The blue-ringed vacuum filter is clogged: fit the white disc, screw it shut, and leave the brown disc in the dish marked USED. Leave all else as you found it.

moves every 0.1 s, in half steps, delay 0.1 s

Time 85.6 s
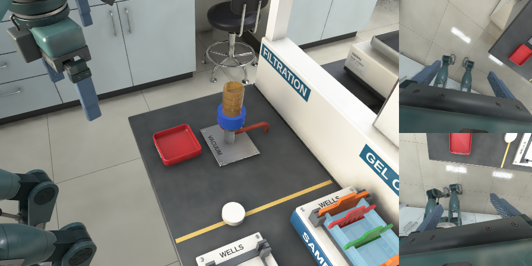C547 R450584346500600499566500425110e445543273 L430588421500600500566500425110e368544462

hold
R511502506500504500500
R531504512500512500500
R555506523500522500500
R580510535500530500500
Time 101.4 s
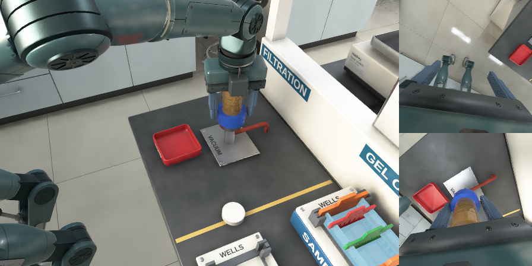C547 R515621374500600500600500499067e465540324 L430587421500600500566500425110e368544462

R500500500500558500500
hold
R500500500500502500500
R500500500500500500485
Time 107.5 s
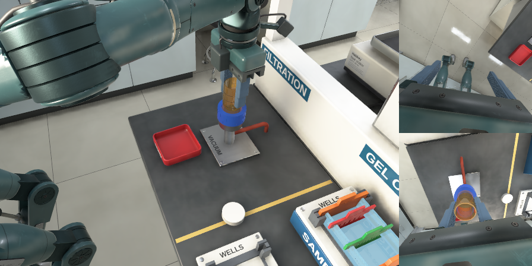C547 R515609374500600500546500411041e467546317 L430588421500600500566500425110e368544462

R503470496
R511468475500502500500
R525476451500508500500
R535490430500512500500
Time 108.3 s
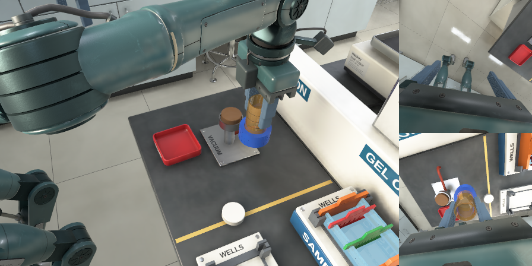C547 R526608352500600500535501406041e466548307 L430587421500600500566500425110e368544462

R511588479e509534493
R503586494e507522505
R500576498e505518507
R500556500e505512509
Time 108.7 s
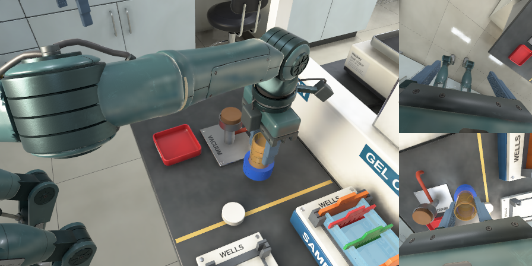C547 R528625349500600499534500406041e467553307 L430588421500600500566500425110e368544462

R500538502e503504510
R500526502e501502508
R500524500500500500517
hold
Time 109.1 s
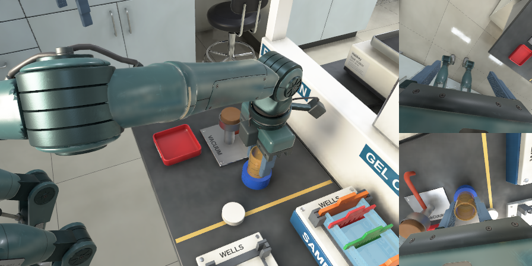C547 R528633349500600500535500406042e468555309 L430588421500600500566500425110e368544462

R500504500
hold
hold
hold
R500480500
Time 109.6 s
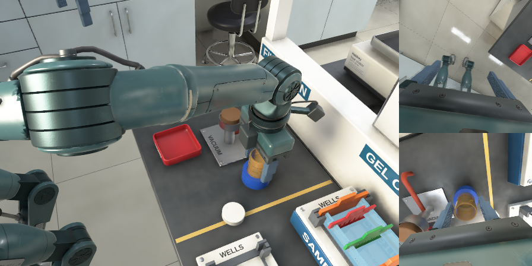C547 R528635349500600500535500406058e469555310 L430588421500600500566500425110e368544462

R500456500
R497430504
R494416511
R478432542500494500500
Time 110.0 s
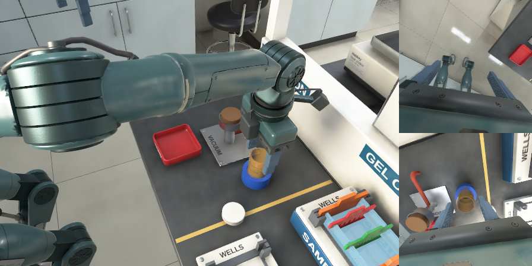C547 R528626349500600500534500406058e467552309 L430588421500600500566500425110e368544462

R464460572500488500500
R456484587500486500500
R456496587500488500500
R465500570500490500500
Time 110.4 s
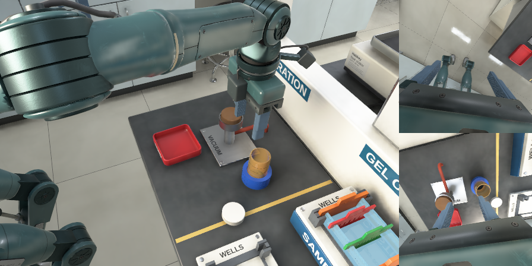C547 R521615363500600500541500409058e466545313 L430588421500600500566500425110e368544462

R476500547500492500500
R489500525
hold
R500500500
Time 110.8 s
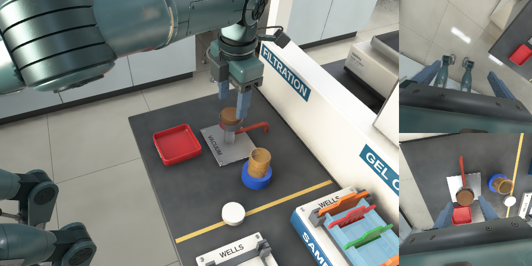C547 R515615374500600500546499411058e466543319 L430588421500600500566500425110e368544462

hold
R500502500500500500495
R500514500
R500526500500500500496
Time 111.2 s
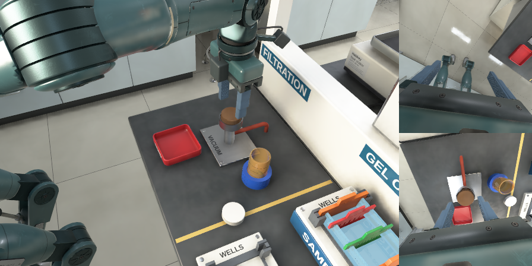C547 R515616374500600500546500411053e466544319 L430588421500600500566500425110e368544462

R502532498
R502530498
R500518500
hold
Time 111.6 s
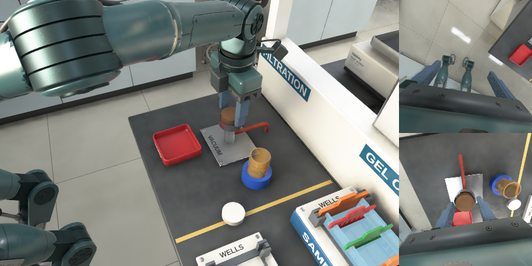C547 R515622374500600500546500411052e467546320 L430588421500600500566500425110e368544462

hold
R500500500500500500495
hold
R500500500500500500495
hold
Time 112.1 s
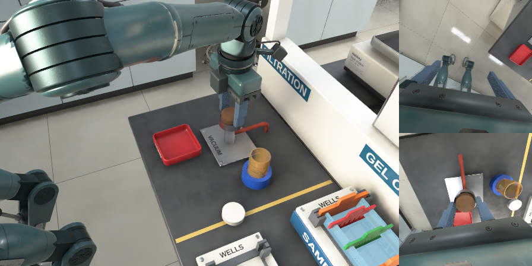C547 R515622374500600500546500411047e467546320 L430588421500600500566500425110e368544462

R500500500500500500495
hold
R500496500500500500495
R500484500
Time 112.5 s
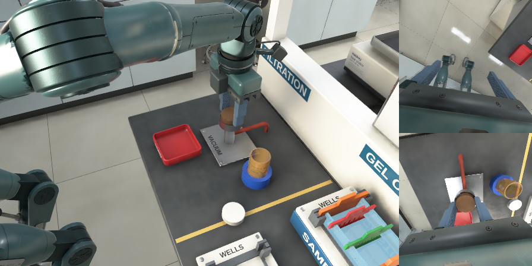C547 R515622374500600500546500411042e467546320 L430588421500600500566500425110e368544462

R496470499
R476468497
R454478494e491484464
R431490491
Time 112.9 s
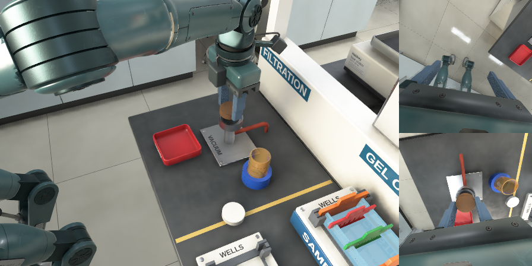C547 R513618374501600500546500411042e466543318 L430587421500600500566500425110e368544462

R411502490500500502500
R405514489
R411528490
R434554493
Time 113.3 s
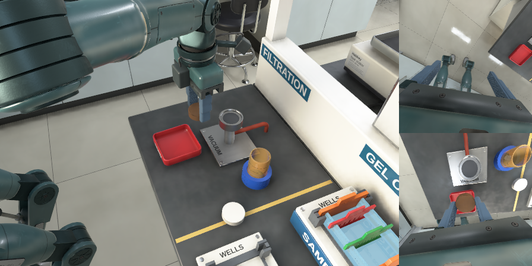C547 R495618371501600500546500411042e463540308 L430587421500600500566500425110e368544462

R458574496
R480568497
R494548499
R500524500
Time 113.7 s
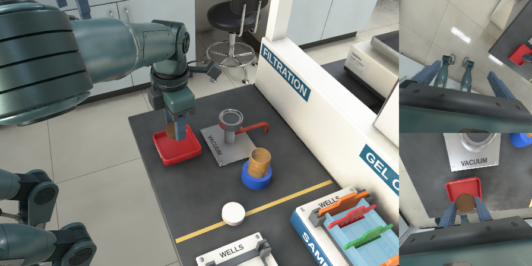C547 R485631370500600500546500411042e464542307 L430588421500600500566500425110e368544462

hold
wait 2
R500500500
R500502500
R502516502
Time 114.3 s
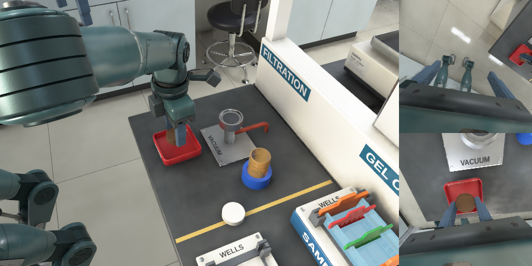C547 R485634370500600500546500411042e464543308 L430588421500600500566500425110e368544462

R504528503
R502534502
R500532502500500500513
R500520500
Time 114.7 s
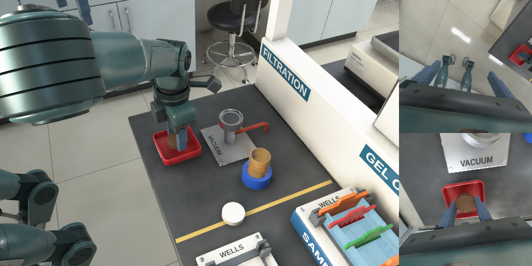C547 R485639371500600500546500411042e465545310 L430588421500600500566500425110e368544462

hold
hold
hold
hold
R500480500
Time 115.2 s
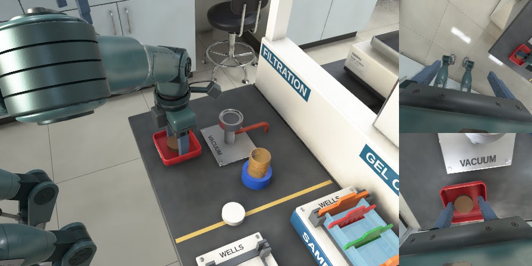C547 R485642371500600500546500411055e466546311 L430588421500600500566500425110e368544462

R503460496
R510442483500504500500
R523436465500506500500
R538458439500510500500
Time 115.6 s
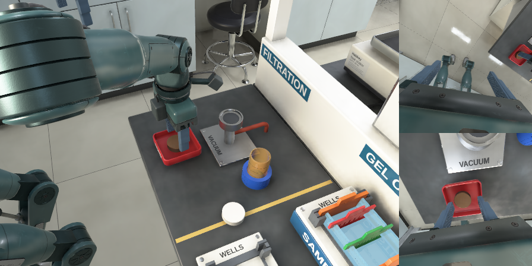C547 R486634369500600500545500411055e464543307 L430588421500600500566500425110e368544462

R551486418500512500500e487524432
R556500411500514500500
R558502413500514500500
R558500413498514500500
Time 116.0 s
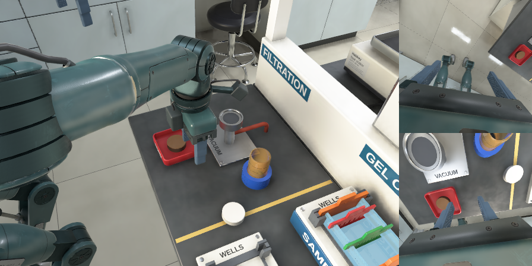C547 R496628353500600501537501407055e461547293 L430587421500600500566500425110e368544462

R556500413498514500500
R554506412498514500500
R551512420500512500500
R535524446500508500500
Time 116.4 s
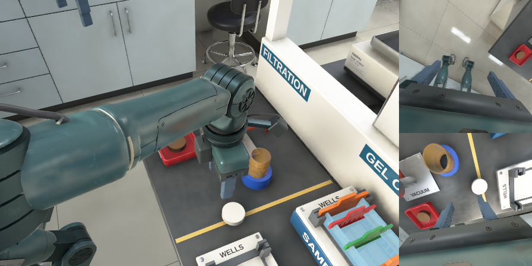C547 R509629334500600500527500404055e458552284 L430588421500600500566500425110e368544462

R518532474498504498500
R505524493498502498500
hold
hold
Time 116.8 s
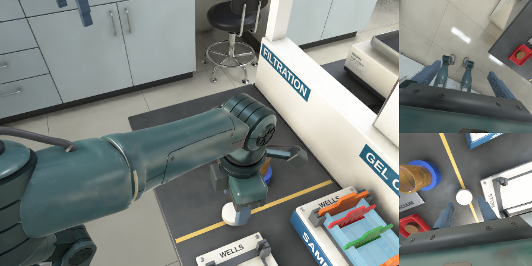C547 R514634326500600500523500403055e458555282 L430588421500600500566500425110e368544462

hold
R499516504500500500496
R499532506
R501538504
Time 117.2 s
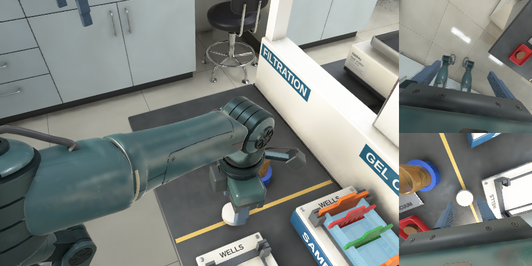C547 R514637327500600500523500403051e458555283 L430587421500600500566500425110e368544462

R500534502
R500520500
R500506500
hold
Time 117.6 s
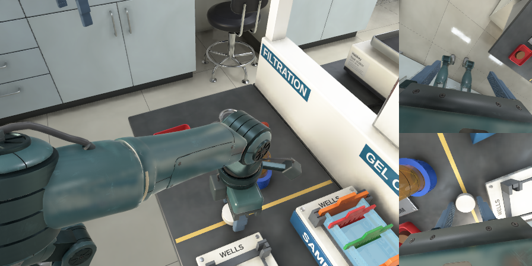C547 R514643327500600500523500403051e460556285 L430588421500600500566500425110e368544462

R500500500500500500495
R500500500
hold
R500498500500500500495
hold
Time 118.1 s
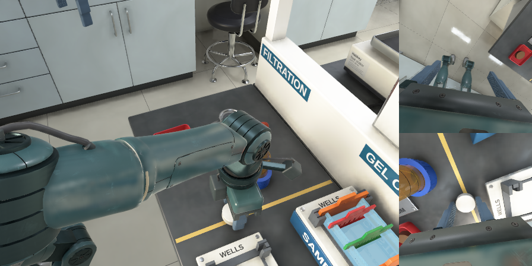C547 R514642327500600500523500403046e460556285 L430588421500600500566500425110e368544462

R500500500500500500495
hold
hold
R500496500
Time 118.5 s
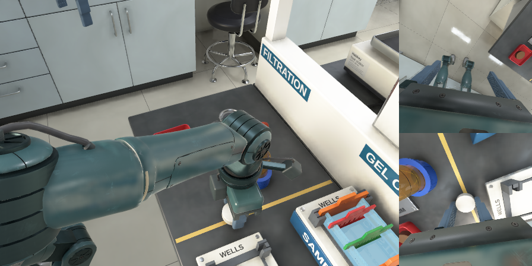C547 R514642327500600500523500403042e460556285 L430588421500600500566500425110e368544462

R500480500
R500458500
R498428500e486490482
R499406506e486486484
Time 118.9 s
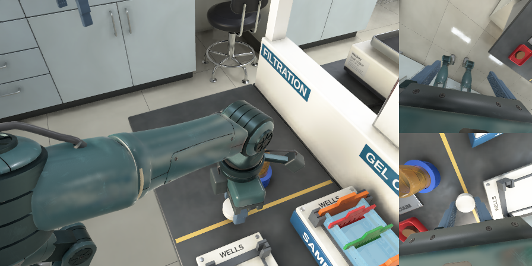C547 R514636327500600500523500403042e459555284 L430588421500600500566500425110e368544462

R500408530500496500500
R503422557500490500500
R503452583498486502500
R503482599500486502500
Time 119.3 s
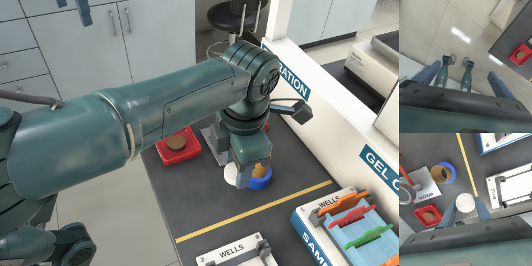C547 R514617336500600500528500404042e458549285 L430587421500600500566500425110e368544462

R504498607500484500500
R504502609502484498500
R504500607502484498500
R505502601502484500500
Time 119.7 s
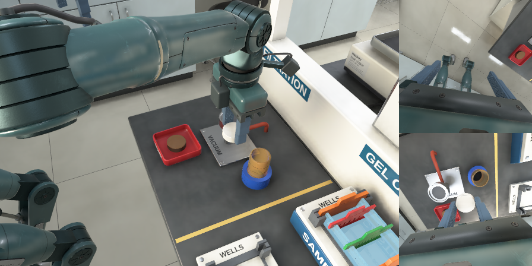C547 R515616359500600500539500408042e464543305 L430588421500600500566500425110e368544462

R502508575500488500500
R502516547500494500500
R501510520
hold
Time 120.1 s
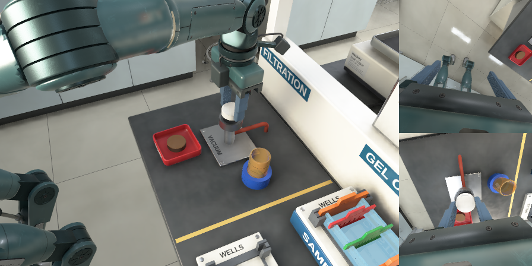C547 R515619374499600499546500411042e466544320 L430588421500600500566500425110e368544462

hold
R500500498
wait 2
R500508500
R500514500
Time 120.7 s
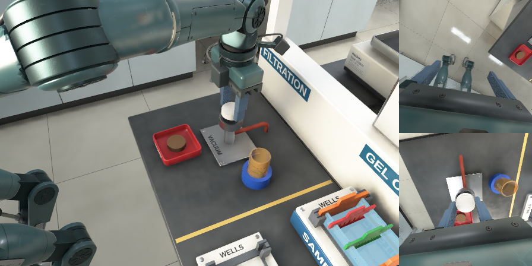C547 R515619374500600500546500411042e466544321 L430588421500600500566500425110e368544462

R500516500
R500516500500498500516
hold
hold
